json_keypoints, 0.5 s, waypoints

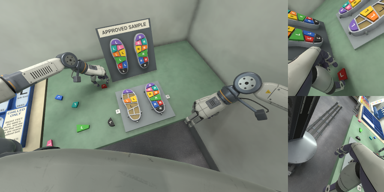R 365 -188 107, 0 1 -100, -49 87 1, 86, tips 15 -4 124, 24 98 126, 6 98 126, -10 40 66, -22 39 60. L 535 330 38, 0 0 -100, -56 83 0, 23, tips 16 -20 125, 15 -74 126, 7 -43 74, -9 -40 66, -21 -39 59. Base. Head 10 57. Camera 118 12 625, 53 9 -84, 17 -99 0
{"right": {"points": [365.4, -188.9, 226.7, 391.2, -234.4, 106.2, 339.2, -141.6, 107.1], "thumb": [15.5, -3.7, 124.3], "index": [23.6, 97.6, 125.6], "middle": [6.3, 97.8, 125.5], "ring": [-10.0, 40.5, 65.8], "little": [-21.6, 38.7, 59.8]}, "left": {"points": [535.4, 330.2, 157.8, 522.8, 348.2, 37.9, 547.1, 312.2, 37.8], "thumb": [15.5, -19.9, 125.0], "index": [15.2, -73.5, 125.5], "middle": [6.6, -43.3, 73.8], "ring": [-9.5, -39.9, 65.9], "little": [-21.4, -39.5, 59.2]}, "base": [0.0, 0.0, 0.000], "head": [0.172, 1.001]}

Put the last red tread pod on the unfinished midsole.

{"right": {"points": [365.5, -188.9, 226.5, 391.3, -234.4, 106.1, 339.2, -141.4, 107.0], "thumb": [15.5, -4.2, 124.3], "index": [23.5, 97.8, 125.6], "middle": [6.3, 98.5, 125.4], "ring": [-10.0, 40.5, 65.9], "little": [-21.4, 39.1, 59.5]}, "left": {"points": [535.4, 330.7, 136.3, 527.9, 341.5, 16.3, 542.5, 320.1, 16.3], "thumb": [14.5, -31.5, 124.4], "index": [15.2, -62.0, 125.5], "middle": [6.5, -43.3, 73.9], "ring": [-9.5, -39.9, 66.0], "little": [-21.3, -39.4, 58.8]}}
